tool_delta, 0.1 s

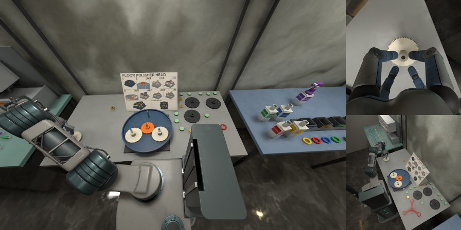R -694 666 368, 0 100 0, -23 0 97, 44, tips 0 -31 158, 31 0 157, 0 32 157, -31 0 157. Base. Head -90 52. Camera 744, 0 79 62, 100 0 0

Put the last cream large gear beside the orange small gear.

R498499523500500500501t500500500i501500500m500500500r500500500 B500500500 E501500
